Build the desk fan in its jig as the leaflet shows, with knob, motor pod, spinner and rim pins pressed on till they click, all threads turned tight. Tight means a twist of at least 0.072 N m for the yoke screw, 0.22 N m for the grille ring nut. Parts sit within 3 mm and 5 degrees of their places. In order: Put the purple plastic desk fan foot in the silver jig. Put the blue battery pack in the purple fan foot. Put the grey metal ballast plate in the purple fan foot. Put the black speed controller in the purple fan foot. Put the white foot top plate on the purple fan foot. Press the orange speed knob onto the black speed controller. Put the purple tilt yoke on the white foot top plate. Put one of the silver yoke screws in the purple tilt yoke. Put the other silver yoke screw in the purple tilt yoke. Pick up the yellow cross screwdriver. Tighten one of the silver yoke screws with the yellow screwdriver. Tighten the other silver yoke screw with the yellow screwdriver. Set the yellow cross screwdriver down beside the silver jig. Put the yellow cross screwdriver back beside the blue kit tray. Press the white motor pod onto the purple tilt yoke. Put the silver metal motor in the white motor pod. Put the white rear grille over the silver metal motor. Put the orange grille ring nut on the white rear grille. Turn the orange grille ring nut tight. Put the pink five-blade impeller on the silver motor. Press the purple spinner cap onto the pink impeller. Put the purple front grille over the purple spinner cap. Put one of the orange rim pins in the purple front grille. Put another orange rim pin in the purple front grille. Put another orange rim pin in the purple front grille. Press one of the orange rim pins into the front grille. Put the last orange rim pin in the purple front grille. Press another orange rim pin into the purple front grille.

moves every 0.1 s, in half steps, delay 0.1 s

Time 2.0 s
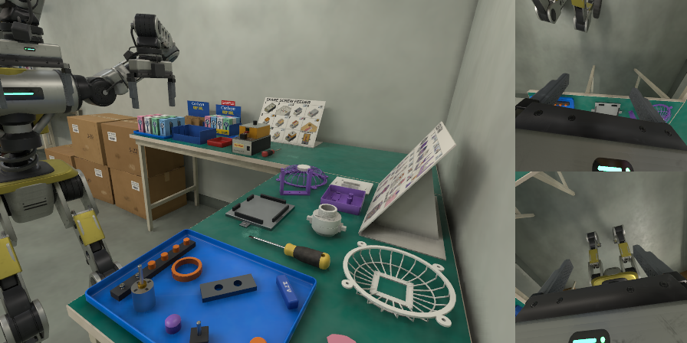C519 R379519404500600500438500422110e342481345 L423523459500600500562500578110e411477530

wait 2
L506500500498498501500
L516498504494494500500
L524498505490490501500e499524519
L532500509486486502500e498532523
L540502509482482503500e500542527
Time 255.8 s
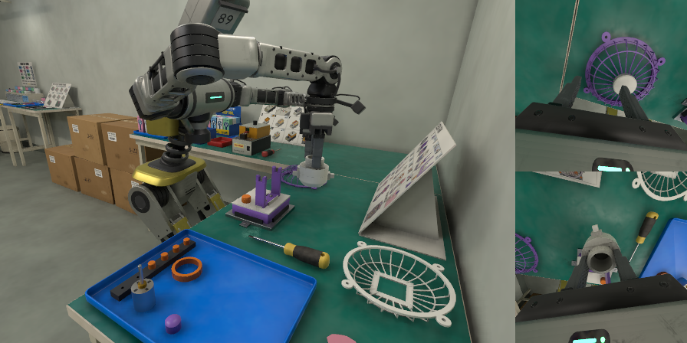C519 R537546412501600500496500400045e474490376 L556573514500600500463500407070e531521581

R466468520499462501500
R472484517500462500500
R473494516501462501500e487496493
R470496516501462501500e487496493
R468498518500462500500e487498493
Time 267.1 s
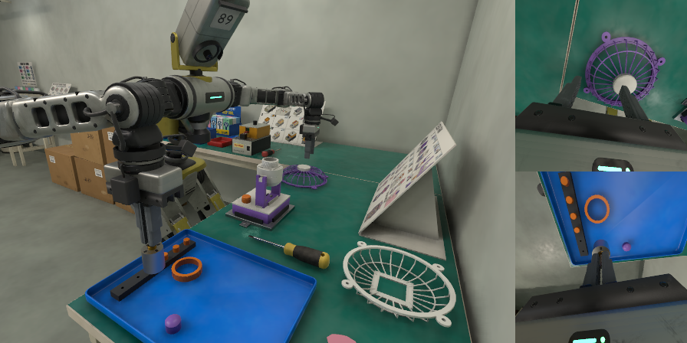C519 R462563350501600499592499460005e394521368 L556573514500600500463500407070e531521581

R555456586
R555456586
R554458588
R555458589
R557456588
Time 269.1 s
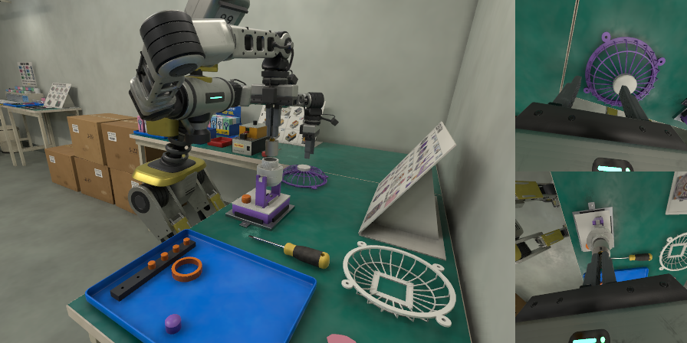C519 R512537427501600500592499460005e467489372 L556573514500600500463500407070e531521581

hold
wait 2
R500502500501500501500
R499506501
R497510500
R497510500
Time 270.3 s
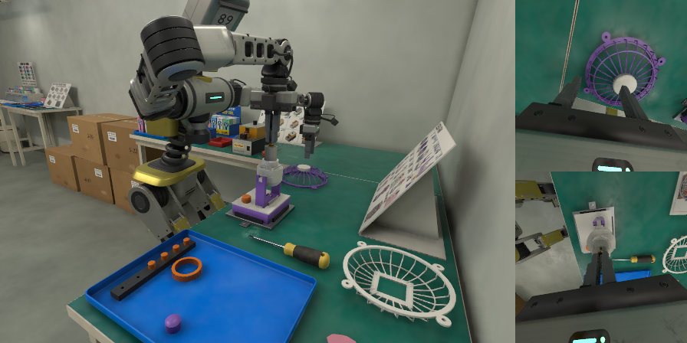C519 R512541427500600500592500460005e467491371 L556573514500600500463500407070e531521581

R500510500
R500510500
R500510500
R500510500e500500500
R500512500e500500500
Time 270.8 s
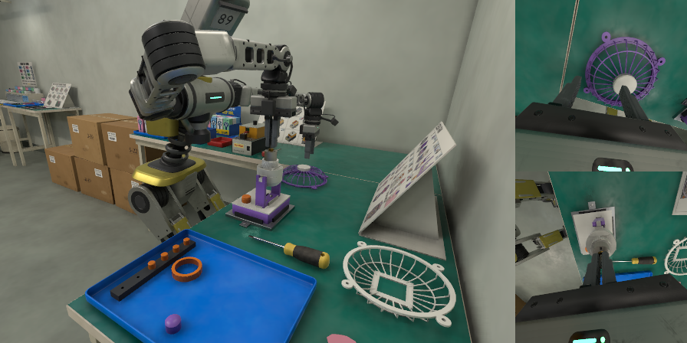C519 R512544427500600500592500460005e467492370 L556573514500600500463500407070e531521581

R500510500
R500510500
R501510501
R501512501
R500510500
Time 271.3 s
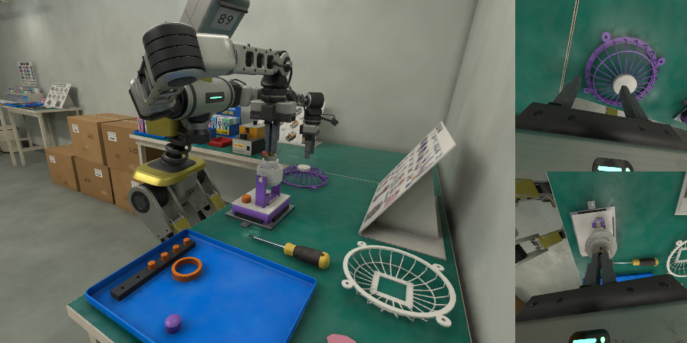C519 R512547427500600500592500460005e468493370 L556573514500600500463500407070e531521581

R500510500
R500510500
R500510500
R500508500
hold
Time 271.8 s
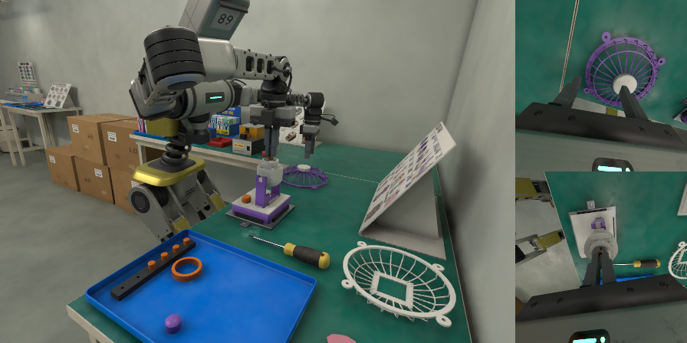C519 R512550427500600500592500460005e468494370 L556573514500600500463500407070e531521581

hold
R500500500
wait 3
R500500500500500500510
R500500500500500500509
hold
hold
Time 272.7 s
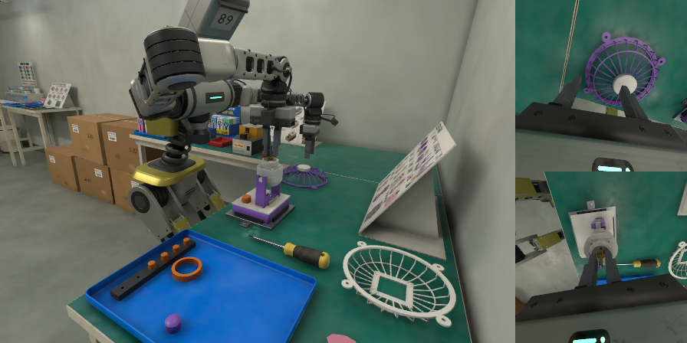C519 R512550427500600500592500460014e468494370 L556573514500600500463500407070e531521581

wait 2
R500490500
R500476500
R500456500
R503444497500500500512
R518444473
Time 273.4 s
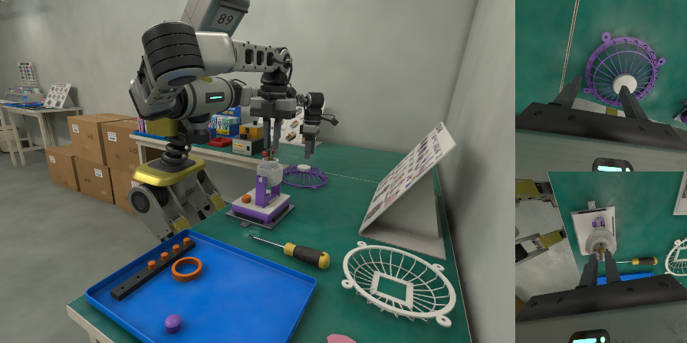C519 R512541427500600500592500460025e467491371 L556573514500600500463500407070e531521581

R534460446500502500500
R545492426500504500500
R551526421500506500500e491520489
R551550421e494524489
R547562425499504499500
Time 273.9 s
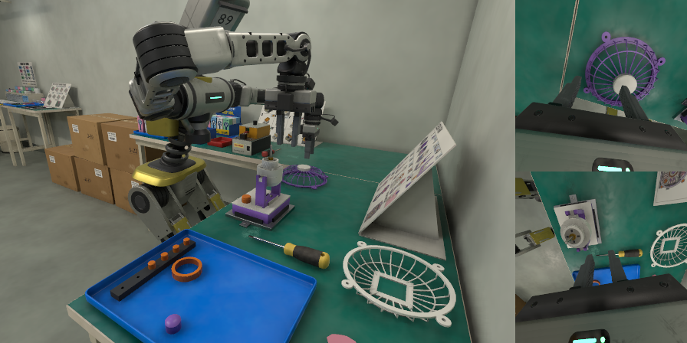C519 R523542409500600501590501457026e464494368 L556573514500600500463500407070e531521581

R545566426499504499500
R547566428499504499500
R547564428500504500500
R547564428500504500500
R547564428499504499500
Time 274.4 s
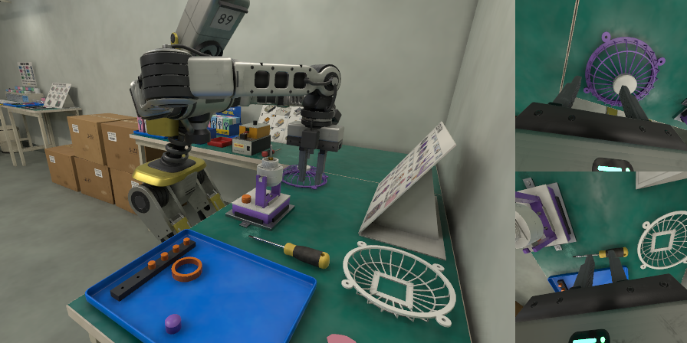C519 R535559389499600501589501454026e467504367 L556573514500600500463500407070e531521581

R547564428499504499500
R548564429499504499500e530526515
R547564431499504499500
R539554441
R531544452499502499500
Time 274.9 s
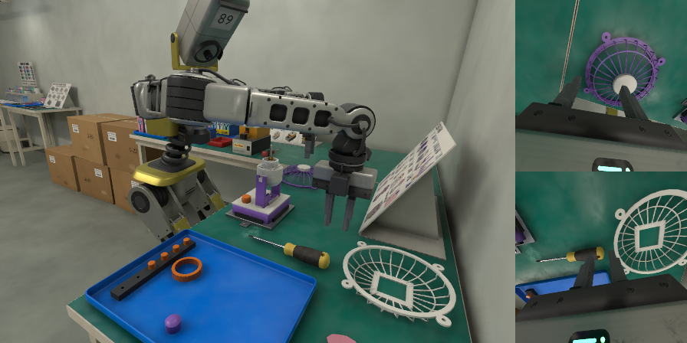C519 R547575371499600501587501451026e475512371 L556573514500600500463500407070e531521581

R523528469
R516518482499502499500
hold
hold
hold
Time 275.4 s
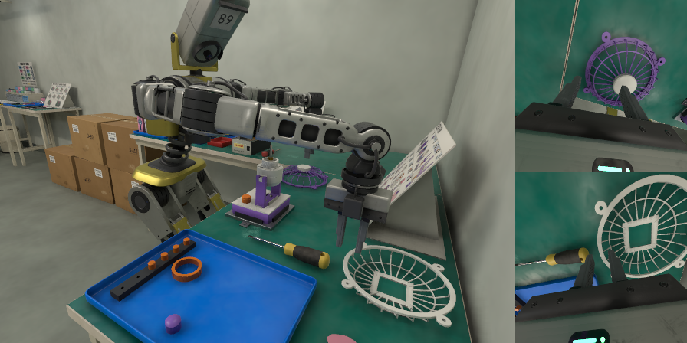C519 R550579366500600500586500450026e479515374 L556573514500600500463500407070e531521581

hold
hold
R501518501
R500534503
R500544503
R501540501
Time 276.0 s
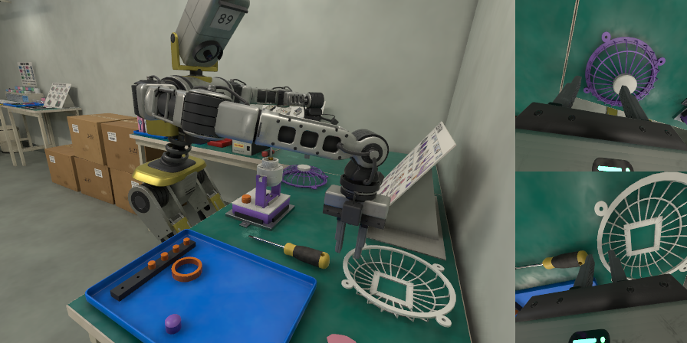C519 R550585366500600500586500450026e480518374 L556573514500600500463500407070e531521581

R501530501
R500518500
R500508500
hold
hold
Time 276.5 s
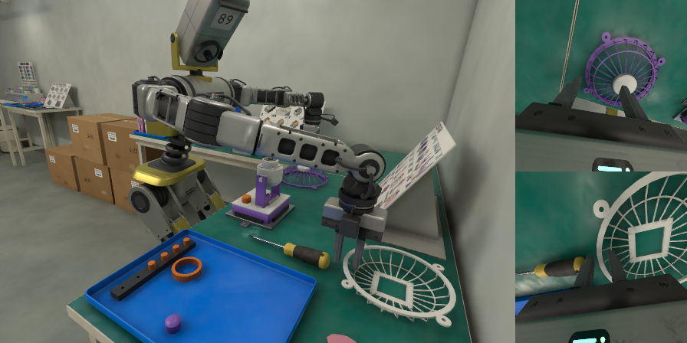C519 R550590366500600500586500450026e480520375 L556573514500600500463500407070e531521581

R500500500500500500474
hold
hold
hold
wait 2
R500478500
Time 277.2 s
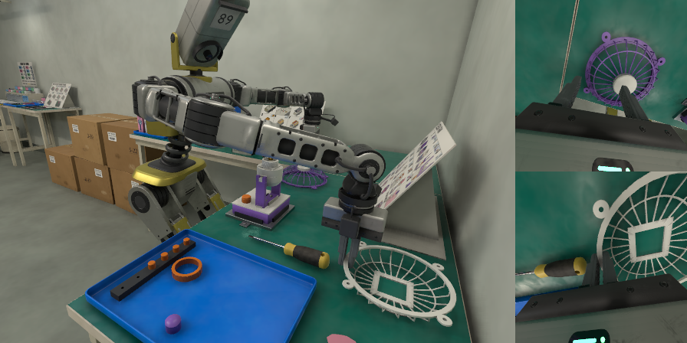C519 R550590366500600500586500450007e480520375 L556573514500600500463500407070e531521581

R499454501e493472493
R492426511e483456486
R479412527e469452477
R462412544e453452470
R449426559e448458470
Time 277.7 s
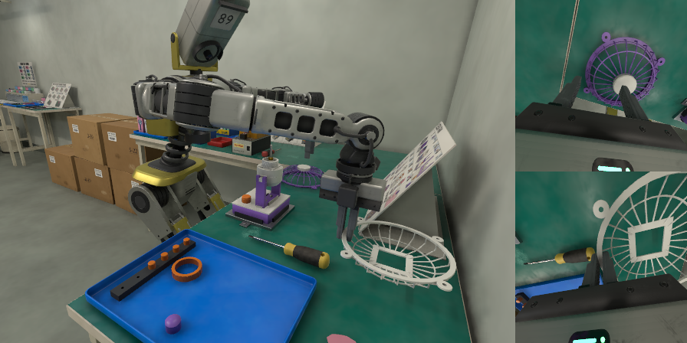C519 R546571372501600500586499450007e474510370 L556573514500600500463500407070e531521581

R444434568e453462476
R442434569
R442434569
R444434571
R444434571
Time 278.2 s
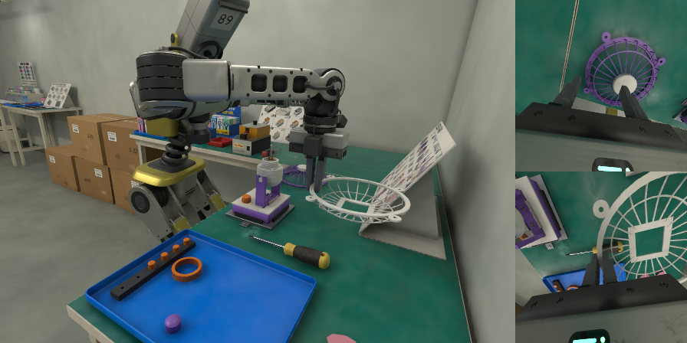C519 R531554390501600499586499450007e463501366 L556573514500600500463500407070e531521581

R444432571
R445432569e483462503
R444434571
R441436571
R441440574
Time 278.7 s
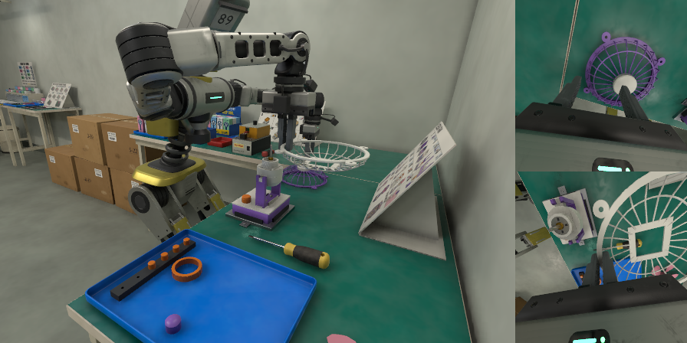C519 R516536408501600499586499450007e458493366 L556573514500600500463500407070e531521581

R437456578
R434476584
R431490586e506466517
R432500585
R438518576
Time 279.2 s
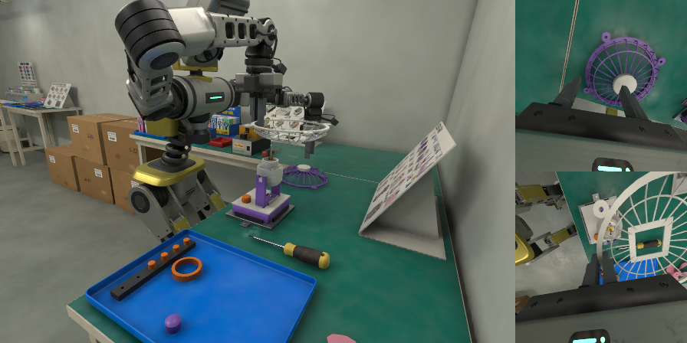C519 R499530430501600499586499450007e460484370 L556573514500600500463500407070e531521581

R451534561
R472546537
R490552516
R500546503
R501532501
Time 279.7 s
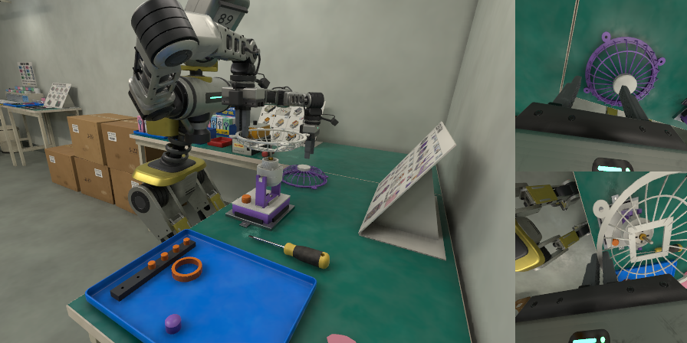C519 R492541438500600500586500450007e464486372 L556573514500600500463500407070e531521581

R500520500
R500514500
hold
hold
hold
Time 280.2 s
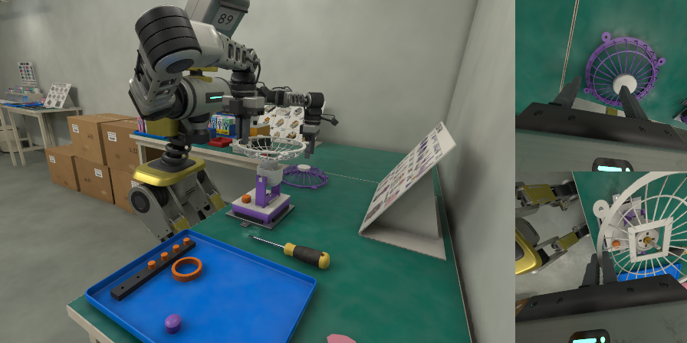C519 R492545438500600500586500450007e465487371 L556573514500600500463500407070e531521581

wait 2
R501502499e497496500
R503506500e500496503
R504510501500502500500
R503512503
R501512501
R500510500
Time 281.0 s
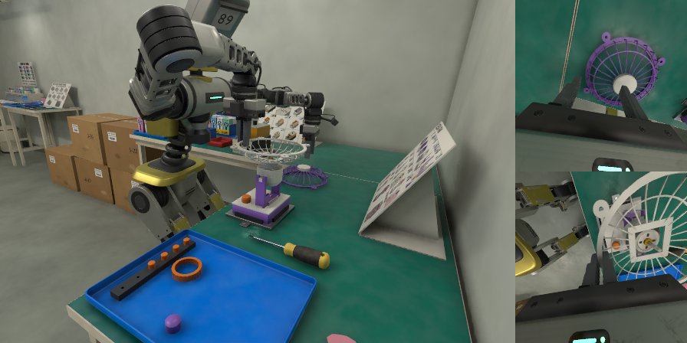C519 R493547439500600500586500449007e466488372 L556573514500600500463500407070e531521581

R500510500
R500510500
R500512500
R500512500
R500510500
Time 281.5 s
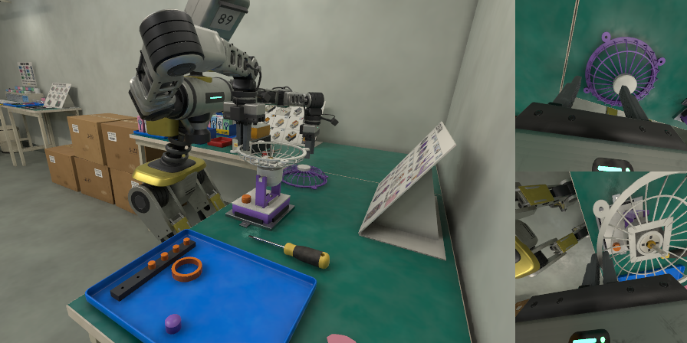C519 R492550439500600500586500449007e467489372 L556573514500600500463500407070e531521581

R500510500
R500512500
R500512500
R500508500
hold
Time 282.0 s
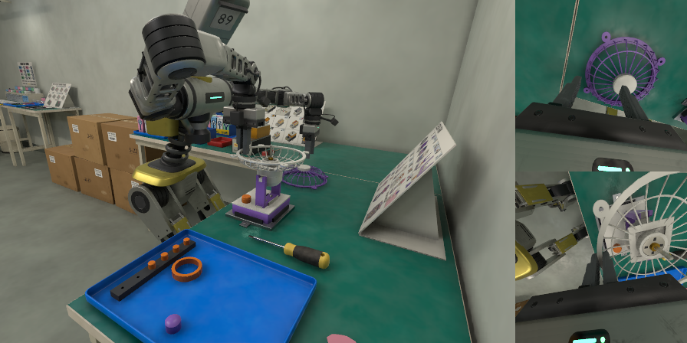C519 R492552439501600500586499449007e467490371 L556573514500600500463500407070e531521581

hold
hold
R500500500500500500500
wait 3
R500500500500500500510
R500500500500500500509
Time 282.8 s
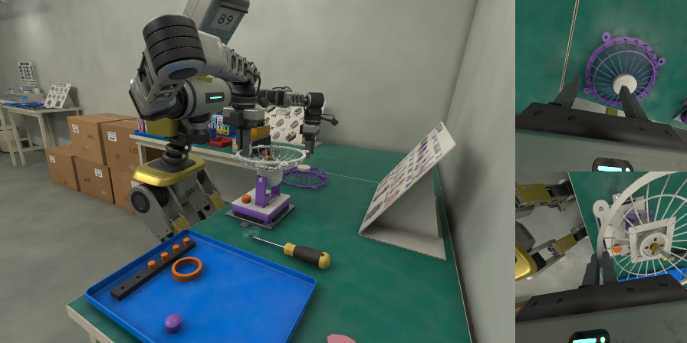C519 R493553439501600500586499449013e467490371 L556573514500600500463500407070e531521581

hold
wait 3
R500494500
R501486499501500501500
R501474499
R499464496501498501540
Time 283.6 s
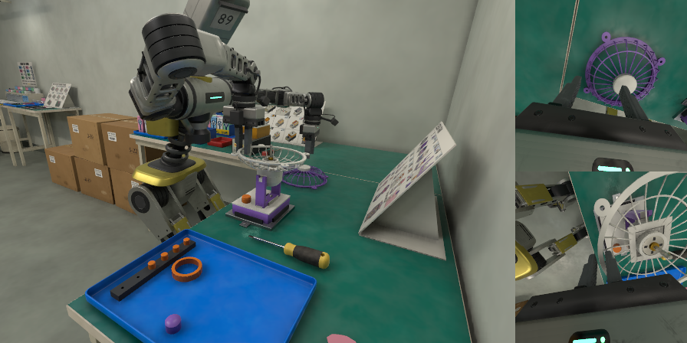C519 R493551438500600500586500449016e466489371 L556573514500600500463500407070e531521581

R493458473500492500540
R484462445500482500540
R476476419500472500540
R472492404500468500540
R470500397499466501519e391550459
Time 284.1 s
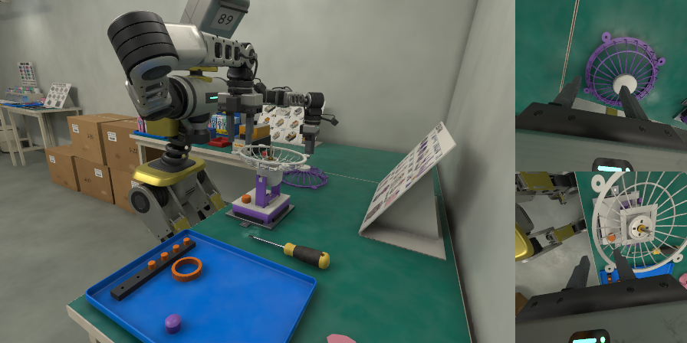C519 R489542425500600501593500463067e448495362 L556573514500600500463500407070e531521581

R469504395499464501500e390550472
R467510397499464501500e392552483
R470522400499466501500e398554492
R473542408500470500500e408554502
R476562417499472499500e415548509
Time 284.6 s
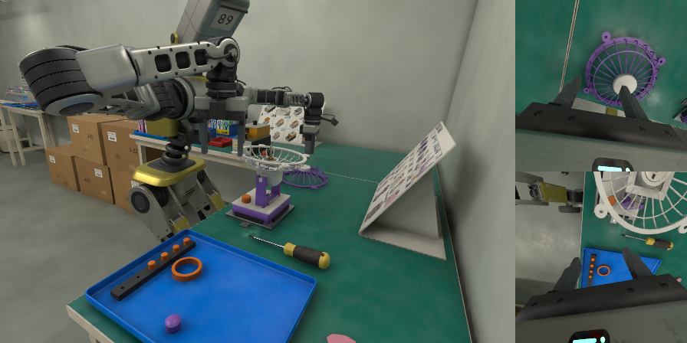C519 R480545399500600501600501493075e420509359 L556573514500600500463500407070e531521581

R476572419497474500500
R476576422497474500500
R477578424499474501500
R477576424500474500500
R477576424499474499500
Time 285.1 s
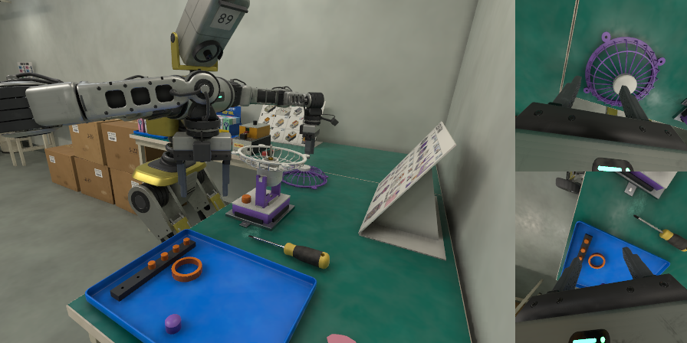C519 R474564378499600501598501518075e403517363 L556573514500600500463500407070e531521581

R477574427499476499500
R483566438497480500500e480510511
R487554453497484500500
R493536473499490499500
R496524490
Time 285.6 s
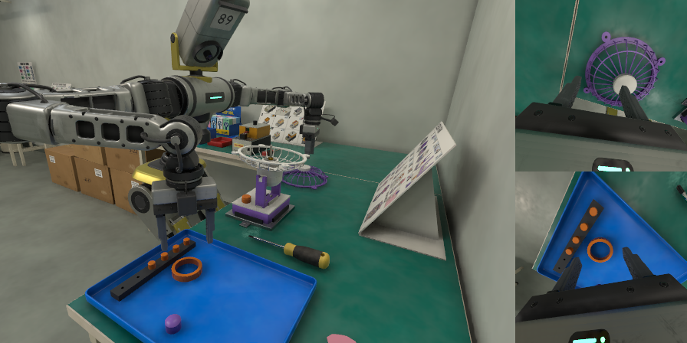C519 R469581362499600501593501536075e398518366 L556573514500600500463500407070e531521581

hold
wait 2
R500500500
hold
hold
R501518501
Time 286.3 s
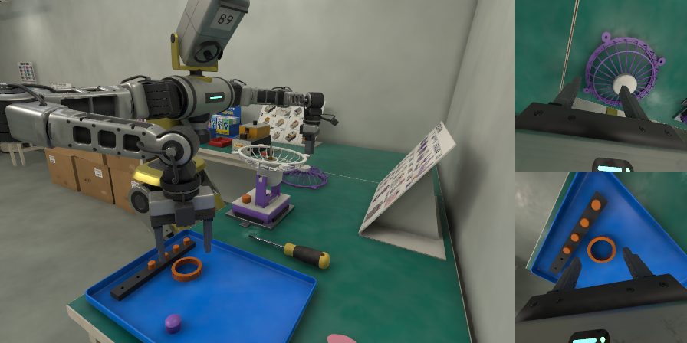C519 R469583362499600500593500536075e398518366 L556573514500600500463500407070e531521581

R503536500
R503540500499500499500
R500534500
R500526500
R500516500
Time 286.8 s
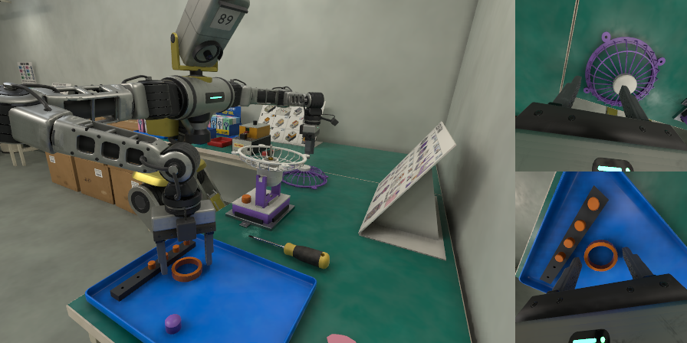C519 R469592362500600500593500536075e400518365 L556573514500600500463500407070e531521581

R500508500
hold
hold
R500498500500500500460
R500498500500500500460
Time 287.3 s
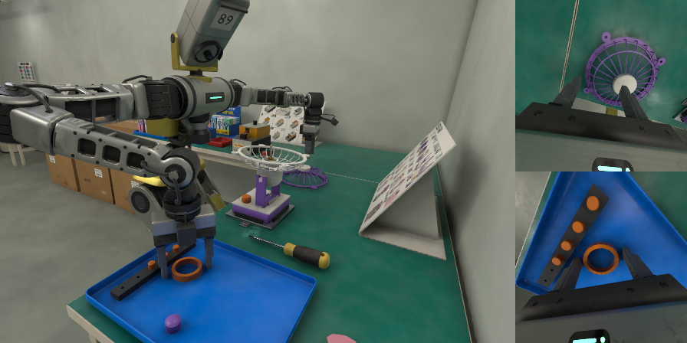C519 R469593362500600500593500536069e400518365 L556573514500600500463500407070e531521581

R500500500500500500460
R500500500500500500490
R500500500500500500490
R500500500500500500490
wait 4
R500490500
R500476500
R500460500
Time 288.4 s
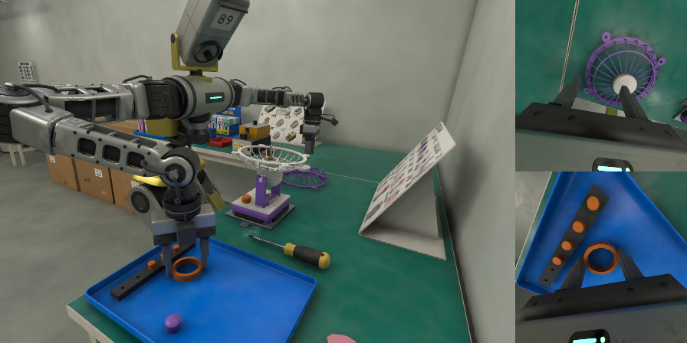C519 R469592362500600500593500536057e399518365 L556573514500600500463500407070e531521581

R503446503
R511430517
R521418535
R533416549
R540422559
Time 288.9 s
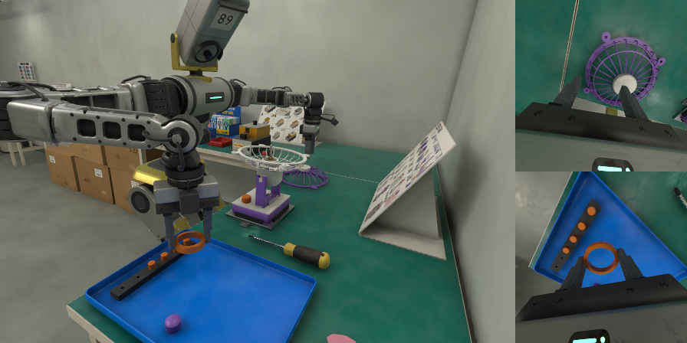C519 R472574367500600500593500536057e401517364 L556573514500600500463500407070e531521581

R541426564
R541426564
R541426564
R543426565e576462486
R543428565
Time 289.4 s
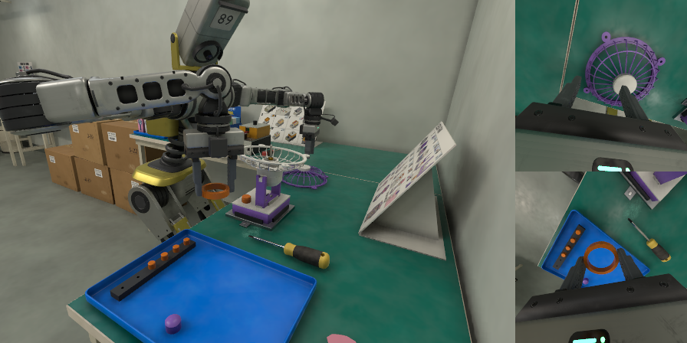C519 R483554383500600499593500536057e419511359 L556573514500600500463500407070e531521581

R544430566
R548444573501498501500
R554456579
R555466583e595448521
R555470586
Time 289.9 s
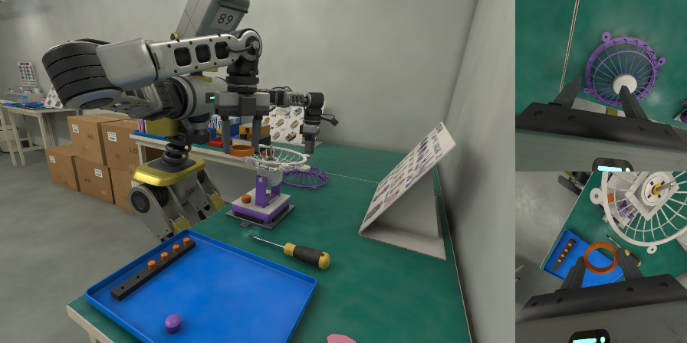C519 R496538403499600499593501537057e444498360 L556573514500600500463500407070e531521581

R555478586
R555488586
R548510576
R538532561e561494532
R523550534e534510514
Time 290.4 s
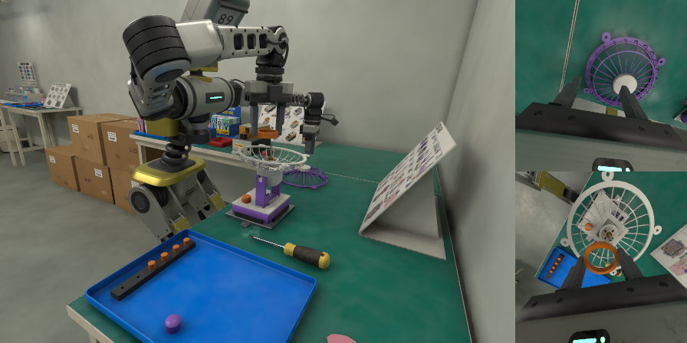C519 R510536424499600499593501537057e466491370 L556573514500600500463500407070e531521581

R509554511e511516500
R500546500
R499532499
R499520499
R501512499
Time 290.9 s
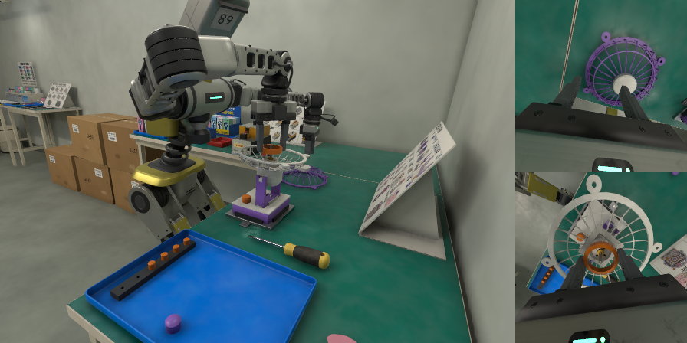C519 R512548427500600500593501537057e468495370 L556573514500600500463500407070e531521581

R501506499
hold
hold
hold
hold
L501494479500508500536
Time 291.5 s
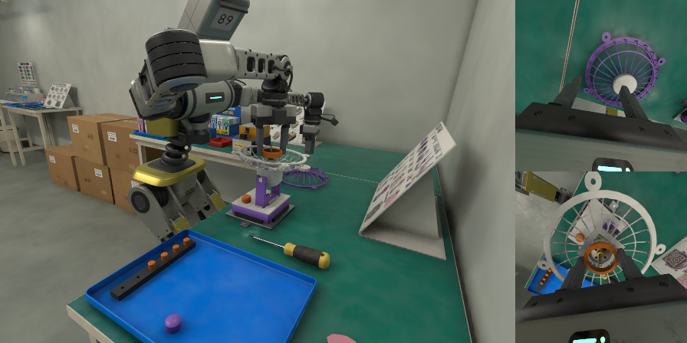C519 R512549427500600500593500537057e468495370 L556573514500600500463500407070e531521581

L506488455500516500500
L511480426500526500500
L514474409500534500500
L514470398500538500500
L514470398500538500500
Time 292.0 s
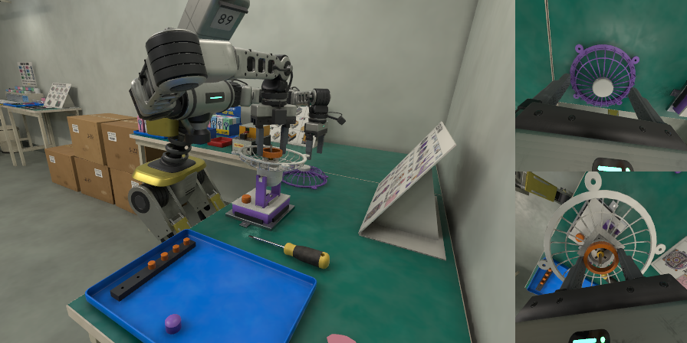C519 R512549427500600500593500537057e468495370 L559567494500600500441500420106e542520564

L514472398500538500500
L514472398500538500500
L514472398499536499500
L514472398499536499500
L514472398499538499500
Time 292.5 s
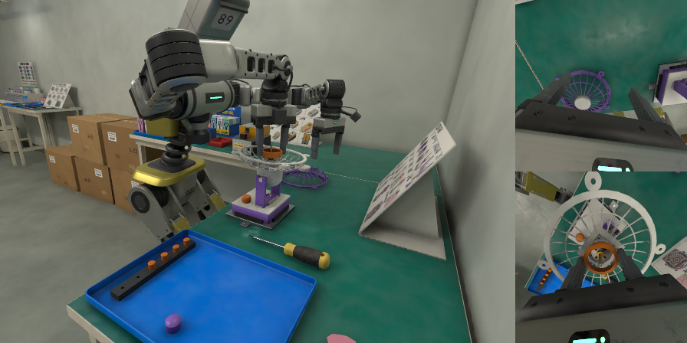C519 R512549427500600500593500537057e468495370 L562560467500600500417500444106e547516536

L514472398500538500500
L511472404499536499500
L504476411499534499500
L489482432499524499500
L473490456499512499500
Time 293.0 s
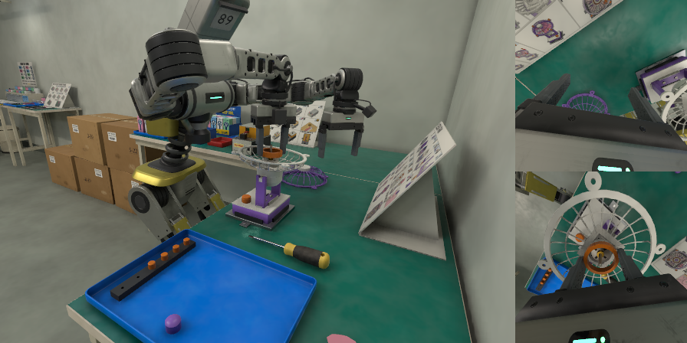C519 R512549427500600500593500537057e468495370 L563553443499600501404500473106e543511511

L473496479
L479500490
L490500496
hold
hold
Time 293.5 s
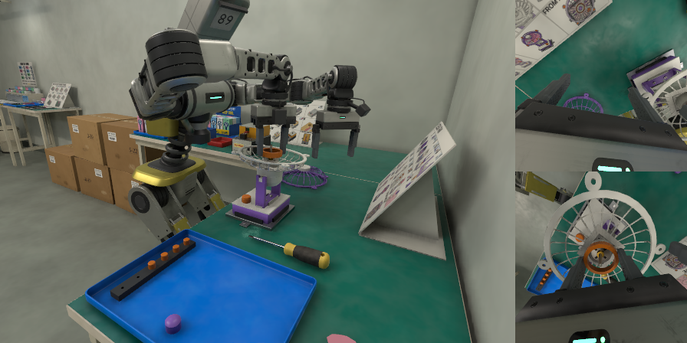C519 R512549427500600500593500537057e468495370 L558553439500600500403500474106e542511509

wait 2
L497500500
L494500500
L493500499
L492500497
L490500496
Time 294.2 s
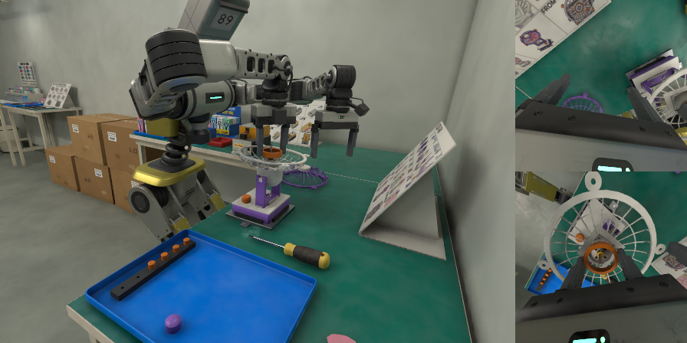C519 R512549427500600500593500537057e468495370 L557553439500600500403500474106e542511509

L492500497
L492500497
L490502499
L493502499
L497500500
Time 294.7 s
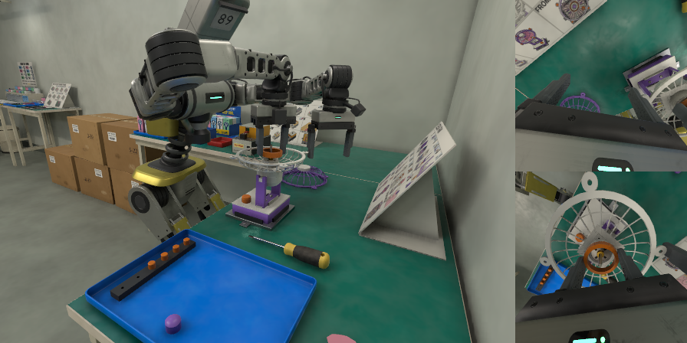C519 R512549427500600500593500537057e468495370 L554553439500600500403500474106e542511509

hold
hold
hold
L521500507
L538502518
L534512548497504500500
